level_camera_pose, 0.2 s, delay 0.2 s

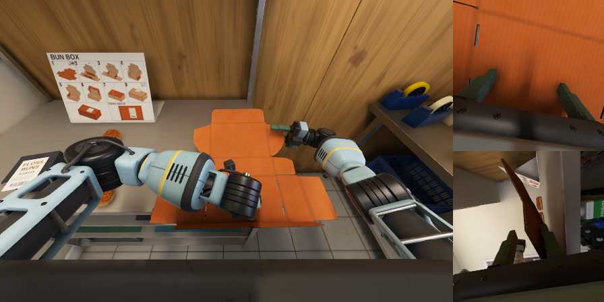R 187 428 460, -99 -5 13, -5 100 5, 41. L 27 476 191, 0 94 33, 100 0 1, 105. Base. Head 0 50. Camera 1314, 0 77 64, 100 0 0
R547607365401495513495600505041 L507619298500594533600500501105 B500500500 E500500

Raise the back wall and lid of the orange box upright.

R546595359400502496500585553040 L507621298499594533600500501106 E501500
